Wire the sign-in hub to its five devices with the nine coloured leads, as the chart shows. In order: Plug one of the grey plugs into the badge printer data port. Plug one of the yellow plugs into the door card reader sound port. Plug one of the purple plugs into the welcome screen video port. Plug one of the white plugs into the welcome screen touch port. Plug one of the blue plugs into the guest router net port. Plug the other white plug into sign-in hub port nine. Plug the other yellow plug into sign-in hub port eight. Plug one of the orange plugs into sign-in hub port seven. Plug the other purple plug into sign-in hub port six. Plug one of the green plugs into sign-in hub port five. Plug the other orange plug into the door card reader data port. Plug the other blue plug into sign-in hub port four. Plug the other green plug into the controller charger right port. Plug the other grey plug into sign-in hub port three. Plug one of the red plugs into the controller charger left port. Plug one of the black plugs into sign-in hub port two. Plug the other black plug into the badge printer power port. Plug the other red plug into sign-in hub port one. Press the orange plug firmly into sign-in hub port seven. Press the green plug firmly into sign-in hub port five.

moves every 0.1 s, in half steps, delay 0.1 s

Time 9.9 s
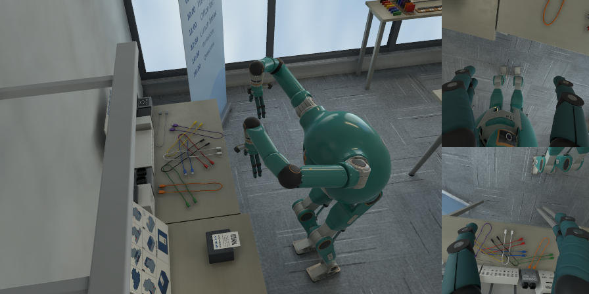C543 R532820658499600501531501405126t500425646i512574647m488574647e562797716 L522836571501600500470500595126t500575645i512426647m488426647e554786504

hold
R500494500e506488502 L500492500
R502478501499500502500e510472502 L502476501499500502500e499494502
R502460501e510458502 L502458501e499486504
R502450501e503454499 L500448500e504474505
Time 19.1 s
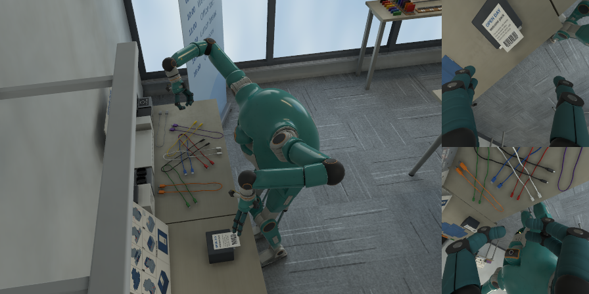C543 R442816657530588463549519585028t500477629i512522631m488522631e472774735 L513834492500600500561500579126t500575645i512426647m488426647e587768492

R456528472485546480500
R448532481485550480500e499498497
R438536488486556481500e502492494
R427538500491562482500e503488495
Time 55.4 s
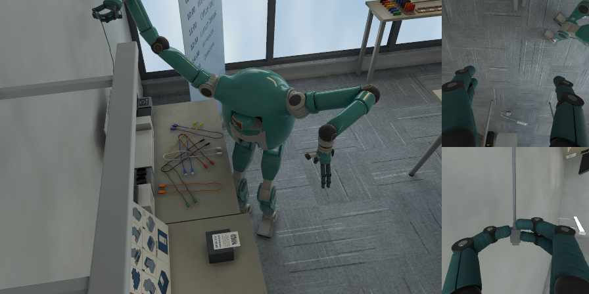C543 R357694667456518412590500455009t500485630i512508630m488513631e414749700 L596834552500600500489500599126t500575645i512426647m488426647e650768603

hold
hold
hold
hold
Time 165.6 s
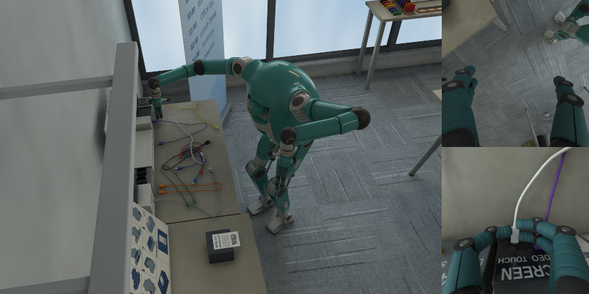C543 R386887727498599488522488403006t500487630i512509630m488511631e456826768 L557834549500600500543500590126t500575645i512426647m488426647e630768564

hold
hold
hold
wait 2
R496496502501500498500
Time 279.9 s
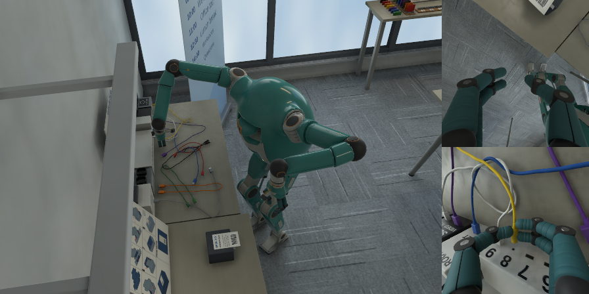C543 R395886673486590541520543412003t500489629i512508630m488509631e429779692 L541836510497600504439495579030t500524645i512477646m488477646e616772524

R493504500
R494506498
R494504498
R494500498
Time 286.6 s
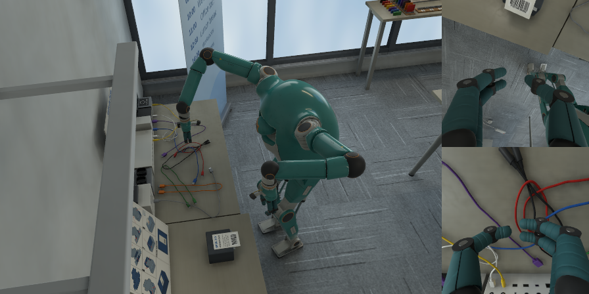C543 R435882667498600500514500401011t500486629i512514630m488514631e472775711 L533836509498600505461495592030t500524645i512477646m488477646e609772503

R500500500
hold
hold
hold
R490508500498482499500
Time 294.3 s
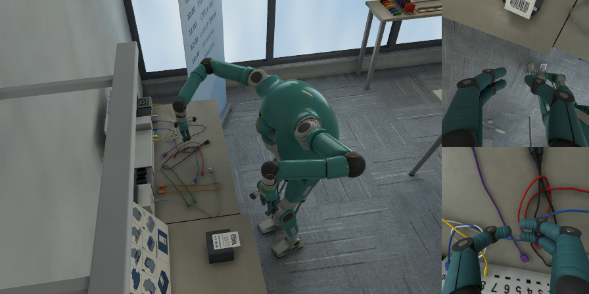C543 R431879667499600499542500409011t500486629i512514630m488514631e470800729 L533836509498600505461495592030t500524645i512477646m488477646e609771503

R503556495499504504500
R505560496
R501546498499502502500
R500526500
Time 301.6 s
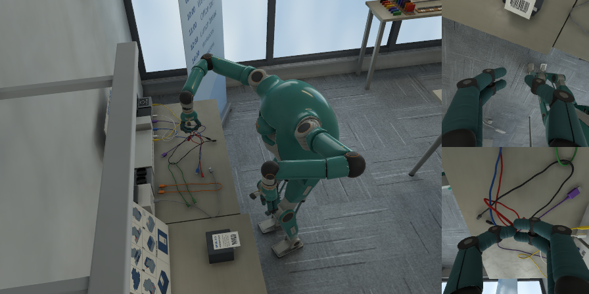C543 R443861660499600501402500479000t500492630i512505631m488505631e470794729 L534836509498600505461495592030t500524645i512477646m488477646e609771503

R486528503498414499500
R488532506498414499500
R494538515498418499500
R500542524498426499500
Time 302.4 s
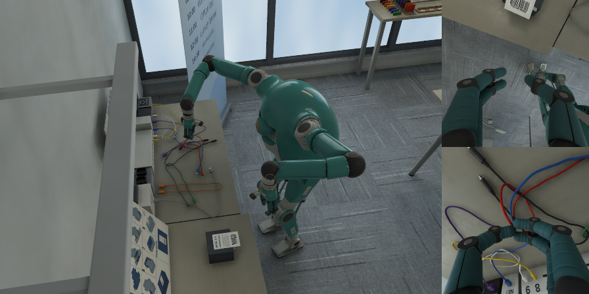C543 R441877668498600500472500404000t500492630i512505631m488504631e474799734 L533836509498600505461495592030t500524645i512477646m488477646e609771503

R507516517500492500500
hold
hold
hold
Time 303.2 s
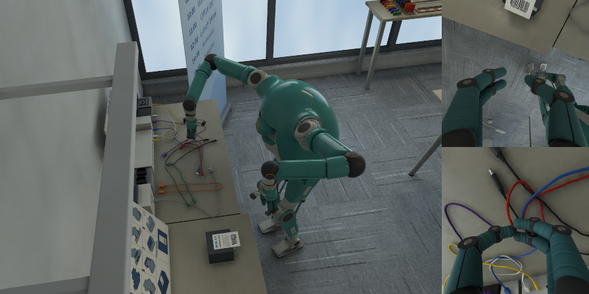C543 R443882673498600500479500402000t500492630i512505631m488504631e476799736 L534836509498600505461495592030t500524645i512477646m488477646e609771503

R505500503453472501500
R504500501446468501500
R500498500445468498500
R497498501445468496500
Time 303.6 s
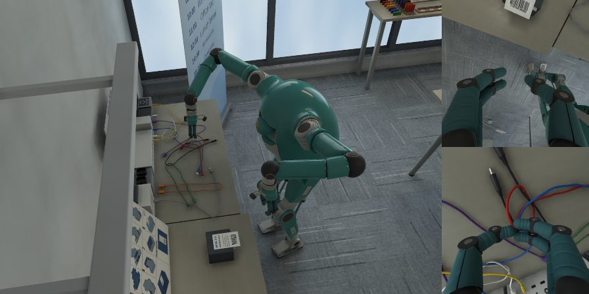C543 R444882672499595469498469405000t500492630i512505631m488504631e484794745 L534836509498600505461495592030t500524645i512477646m488477646e609771503

R496500499444466493500e514542515
R496498499442466489500i500496498
R496498499441464483500
R495498497441464483500e485610475
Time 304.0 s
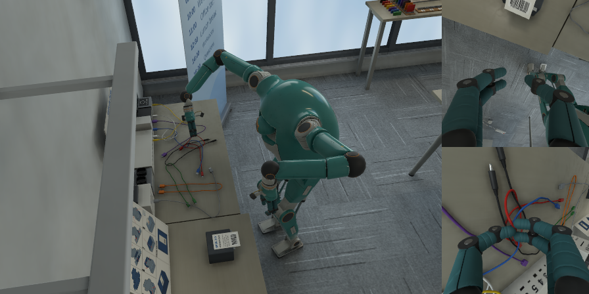C543 R443881672515575436517434426000t500492630i512505631m488504631e488801748 L534836509498600505461495592030t500524645i512477646m488477646e609771503

R496498495448470483500m500497498e483616464
R499500497461476483500e486602456
R499498497476484488500
hold
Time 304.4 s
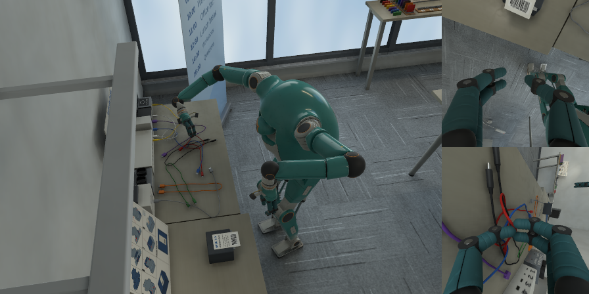C543 R442880671539545419520411460000t500492630i512505631m488504631e485824741 L533836509498600505461495592030t500524645i512477646m488477646e609772503

R501500498498498499500
hold
hold
hold
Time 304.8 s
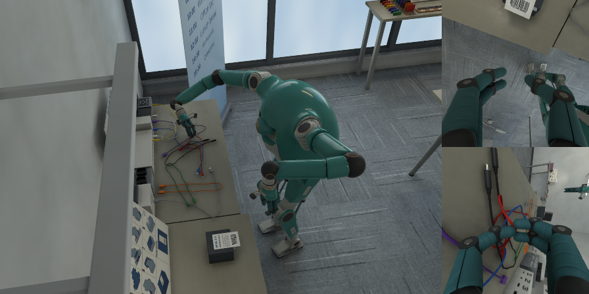C543 R443880671542540419519408465000t500492630i512505631m488504631e484827739 L534836509498600505461495592030t500524645i512477646m488477646e609772503

hold
hold
hold
R503498502489500495500e505526493
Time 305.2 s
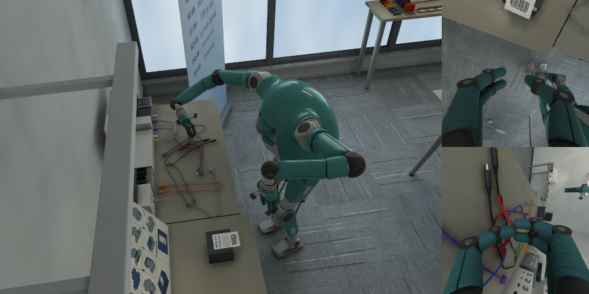C543 R443880671542540419519409464000t500492630i512505631m488504631e484827739 L534836509498600505461495592030t500524645i512477646m488477646e609772503

R507496505479500488500
R516498511482500490500e518538498
R526496515491500496500e527524514
R532498520497500498500e529508525
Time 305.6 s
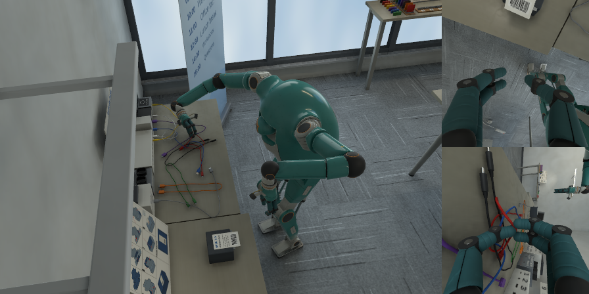C543 R444879672544530415514404474000t500492630i512505631m488504631e486833738 L533836509498600505461495592030t500524645i512477646m488477646e609772503

R532496520
R531498519
R526500515e526504518
R515500510e516510509
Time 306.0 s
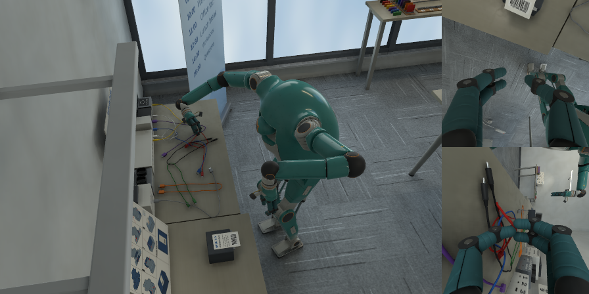C543 R452879676544528415513404475000t500492630i512505631m488504631e492833744 L534836509498600505461495592030t500524645i512477646m488477646e609772503

hold
hold
hold
hold
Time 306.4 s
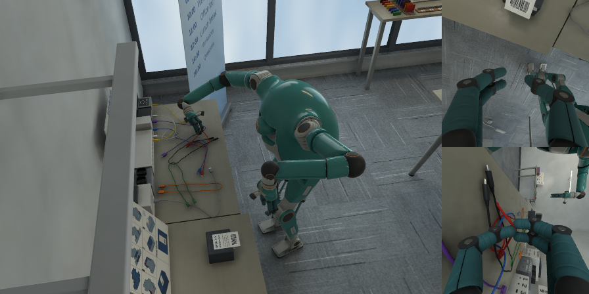C543 R453879678545528415513404476000t500492630i512505631m488504631e495834745 L533836509498600505461495592030t500524645i512477646m488477646e609772503

hold
hold
hold
R500502500514498507500
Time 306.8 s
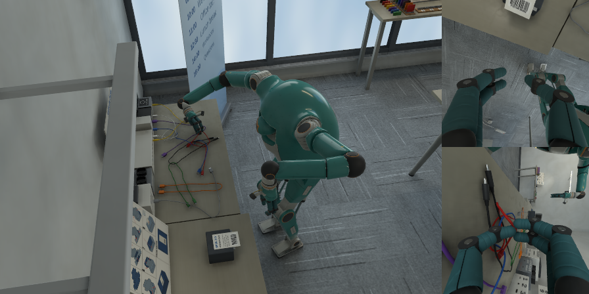C543 R453879678545528415513404476000t500492630i512505631m488504631e495834745 L534836509498600505461495592030t500524645i512477646m488477646e609772503

R501504498530498516500
R503506499546498525500
R504508498556498532500
R504512498563498536500
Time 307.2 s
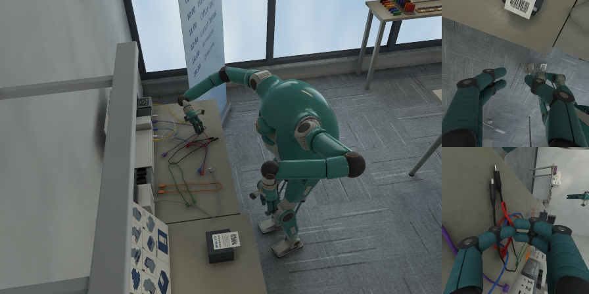C543 R453880678541549423523413457000t500492630i512505631m488504631e495826749 L533836509498600505461495592030t500524645i512477646m488477646e609772503

R503516499564496537500
R503516499561496535500
R501516498556498534500i500497498
R500512500545500529500t500500498i500500498m500501499
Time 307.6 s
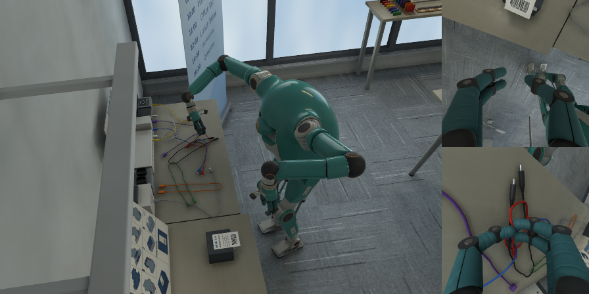C543 R454884678524587457543450425000t500492630i512505631m488504631e492809751 L534836509498600505461495592030t500524645i512477646m488477646e609772503

R500508500535500524500t500494499i500507499m500508500e484490489
R500506500518500513500t500490500i500511500m500512500
R498502499507500505500t500490500i500511500m500512500
Rt500494500i500507500m500507500
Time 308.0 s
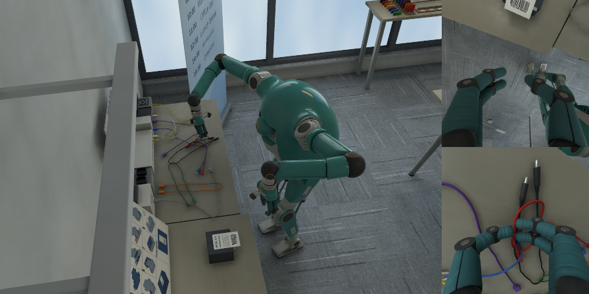C543 R454886678509598480549479416006t500487629i512511630m488510630e489807749 L534836509498600505461495592030t500524645i512477646m488477646e609772503

R500496500t500498500i500503500
R497474501500502500500
R494454498500506500500
R481458496503520502500
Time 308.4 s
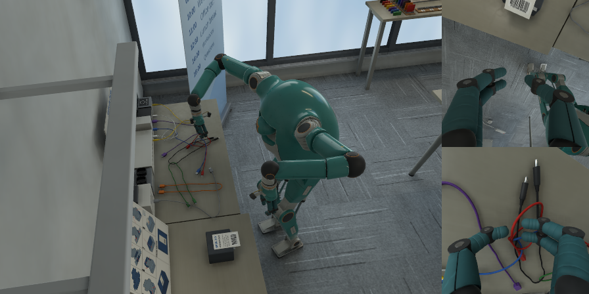C543 R453884678508598481549480415018t500481629i512517631m488517630e489806749 L533836509498600505461495592030t500524645i512477646m488477646e609772503

R469476493508538503500t500503500i500497500m500497500
R460490491510556502500t500503499i500498499m500499499
R454498490514568505500t500503500i500497500m500498500
R451500490515574503500t500501500i500499500
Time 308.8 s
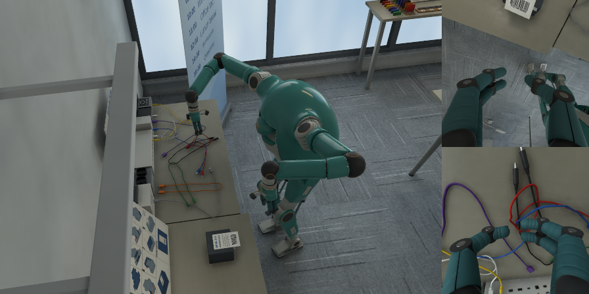C543 R447878677502599484524484404015t500484629i512516630m488515630e487805747 L534836509498600505461495592030t500524645i512477646m488477646e609772503

R452500489515576503500t500502499i500498499m500498499
R454500490514572500500t500499500i500499500m500499500
R454500490513566499500t500502499i500498499m500498499
R458500490509552497500t500500501i500500501m500500501
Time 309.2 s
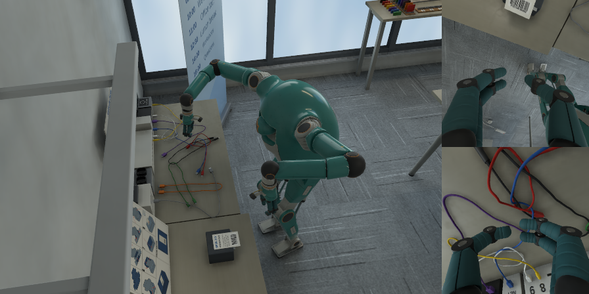C543 R437878675497600495470494405012t500485629i512514630m488514630e480812740 L534836509498600505461495592030t500524645i512477646m488477646e609772503

R466500493507536497500
R481500496503518499500
hold
R500500500502500501500
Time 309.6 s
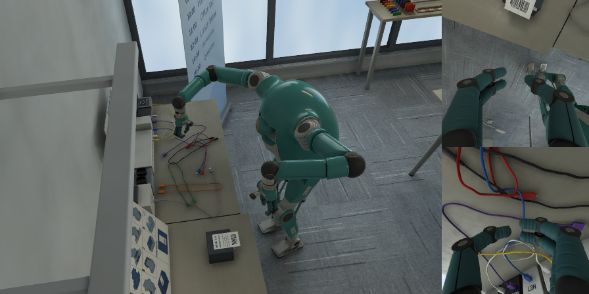C543 R429878673499600500444500417012t500485629i512514631m488514631e475816734 L533836509498600505461495592030t500524645i512477646m488477646e609772503

hold
hold
R500518490
R501536481500498500500
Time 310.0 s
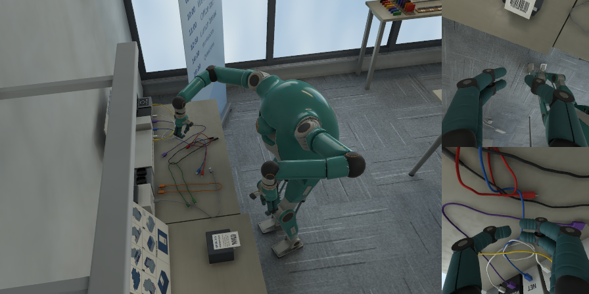C543 R429878673498600501444500417012t500485629i512514631m488514631e475816733 L533836509498600505461495592030t500524645i512477646m488477646e609772503

R502546480
R500546483500498500500
R501540491
R501530498
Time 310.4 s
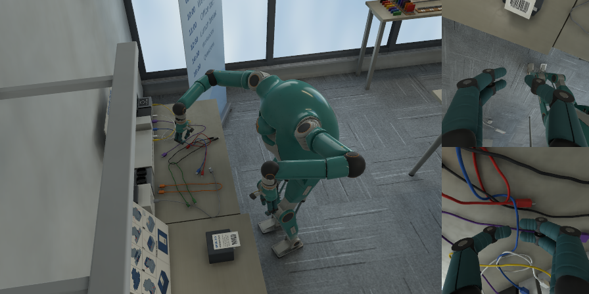C543 R429887669499600501445500417012t500485629i512514631m488514631e474822730 L533836509498600505461495592030t500524645i512477646m488477646e609772503

R500514500
R500504500
hold
Rt500505500i500495500m500495500
hold
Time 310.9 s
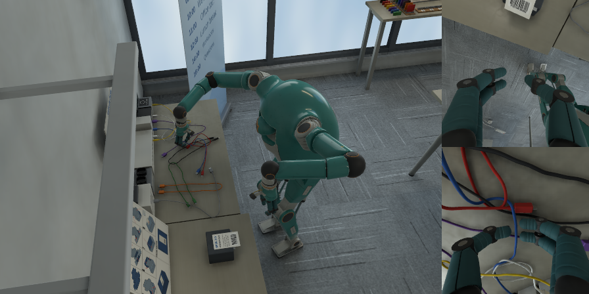C543 R430891669498600501445500416012t500485629i512514631m488514631e475824729 L534836509498600505461495592030t500524645i512477646m488477646e609772503

Ri500495500m500495500
Rt500504500i500495500m500495500
Ri500495500m500495500
Rt500504500i500494500m500495500
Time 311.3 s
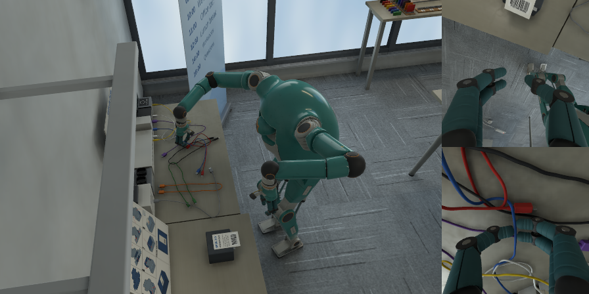C543 R430891669498600501445500416001t500490630i512509631m488509631e475824729 L534836509498600505461495592030t500524645i512477646m488477646e609772503

Rt500502499i500494499m500494499
Rt500500499i500493499m500493499
Rt500502498i500497498m500497498
Rt500505497i500497497m500497497
hold
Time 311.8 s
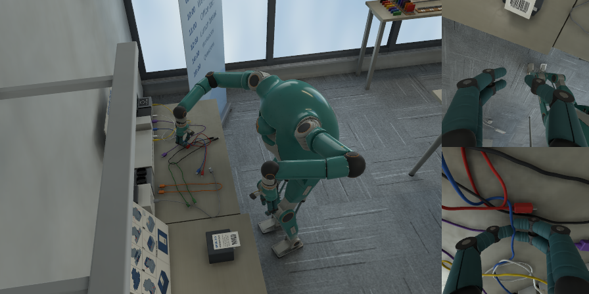C543 R430891669498600501445500416000t500489631i512505632m488505632e475824729 L534836509498600505461495592030t500524645i512477646m488477646e609772503

hold
Rt500504498
hold
R497492501500498500500
R494476501
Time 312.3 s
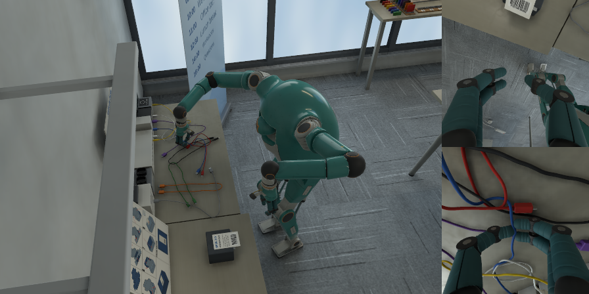C543 R430891669498600501445500416000t500490630i512505631m488506631e475824729 L534836509498600505461495592030t500524645i512477646m488477646e609772503

R488468504500492500500
R477470508498482499500
R470478511498476499500
R470484511500476500500
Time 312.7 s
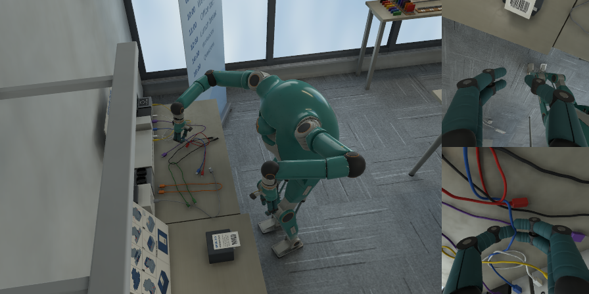C543 R426884670498600501453500412000t500491630i512505631m488506631e474821729 L534836509498600505461495592030t500524645i512477646m488477646e609772503

R479488510500484500500
R489494505
R497498501500498500500
hold
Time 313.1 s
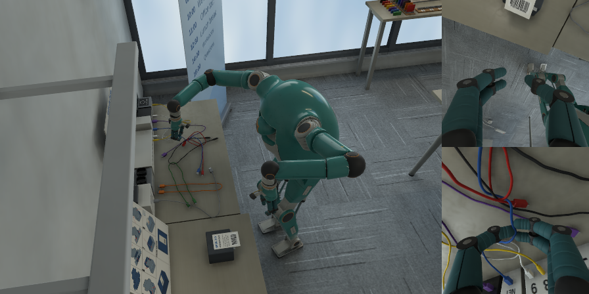C543 R422882672498600500462500407000t500491630i512505631m488506631e473819728 L534836509498600505461495592030t500524645i512477646m488477646e609772503

hold
hold
hold
hold
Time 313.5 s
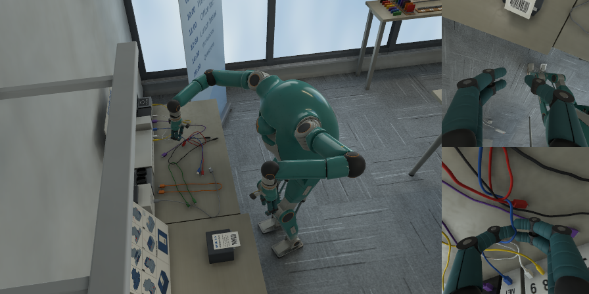C543 R422882672498600501462500407000t500491630i512505631m488506631e473819728 L534836509498600505461495592030t500524645i512477646m488477646e609772503

hold
R507512490500488500500e498498496
R515522479500474500500
R519520469498462499500
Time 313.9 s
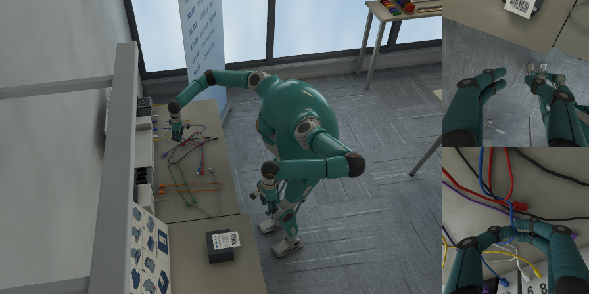C543 R423884670498600501468500405000t500491630i512505631m488506631e472819728 L534836509498600505461495592030t500524645i512477646m488477646e609771503

R519516462498454499500
R515508464500456500500
R512504472500464500500
R506500485498480499500
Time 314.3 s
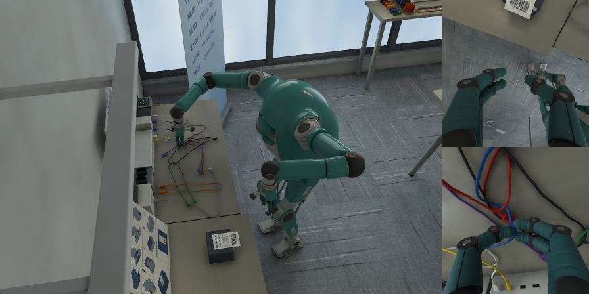C543 R427887663498600500499500400000t500491630i512505631m488505631e471821725 L533836509498600505461495592030t500524645i512477646m488477646e609771503

R502500497
R500500500500500500500
hold
hold
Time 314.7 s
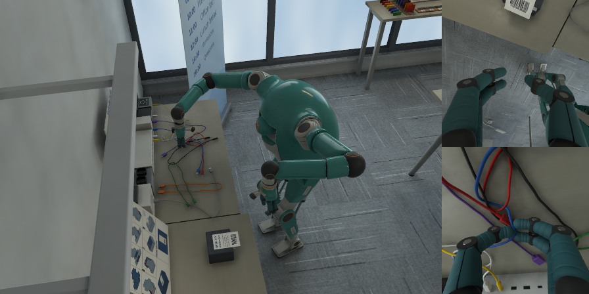C543 R427887662498600500505500400000t500491630i512505631m488505631e471822724 L533836509498600505461495592030t500524645i512477646m488477646e609771503

R493500493500488500500
R487502484500476500500
R485510483500476500500
R489516488501482498500m500498499
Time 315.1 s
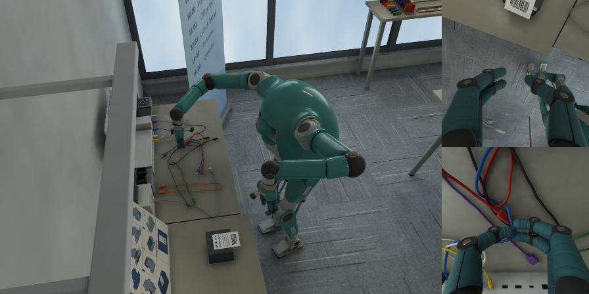C543 R425887659498600499516500401000t500491630i512505631m488505631e470822722 L534836509498600505461495592030t500524645i512477646m488477646e609771503

R495510494500490500500t500500499i500501499m500501499
Rt500495500i500507500m500507500
Rt500491500i500511500m500511500
R500500500t500491500i500510500m500510500
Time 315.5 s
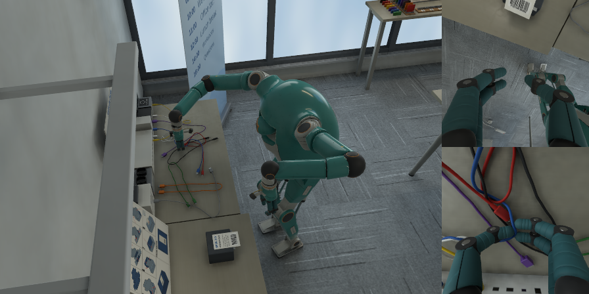C543 R424889658498600500522500403003t500488629i512509631m488509631e469823720 L534836509498600505461495592030t500524645i512477646m488477646e609771503

hold
Rt500498500
hold
Rt500501500
hold
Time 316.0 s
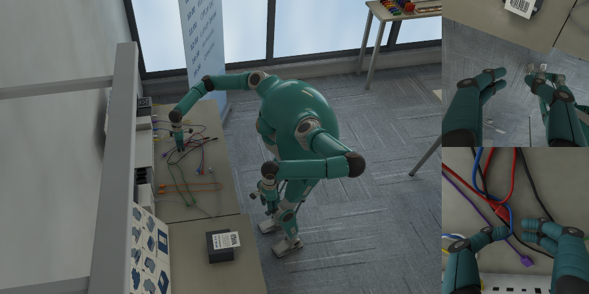C543 R424889658498600500522500403018t500482629i512517631m488517631e469823720 L534836509498600505461495592030t500524645i512477646m488477646e609771503

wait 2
R500496500
R500472500
R503450507500496500500
R514452522498484499500
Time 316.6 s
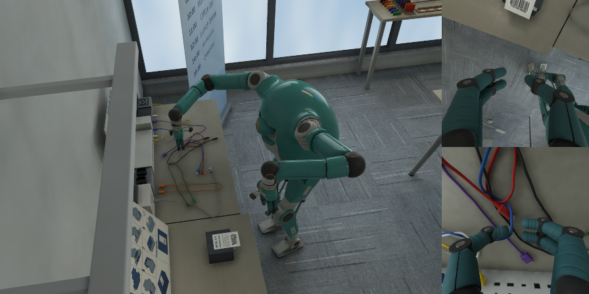C543 R424885658497600499523500403018t500482629i512517631m488517631e469822720 L533836509498600505461495592030t500524645i512477646m488477646e609771503

R526468540499468497500t500504500i500496500m500497500
R536482557499452497500t500502499i500498499m500498499
R540490565499440497500t500503500i500497500m500497500
R542494563499440497500t500501499i500499499m500499499
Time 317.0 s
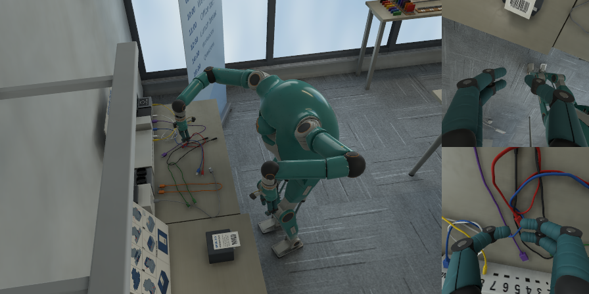C543 R431879668498600499549500413013t500484629i512515630m488515630e473815730 L533836509498600505461495592030t500524645i512477646m488477646e609771503

R538494558498450499500t500501500i500499500m500499500
R530496545500466500500i500499500m500499500
R522498532501478498500t500499501i500500501m500501501
R510500517t500501500i500499500m500499500
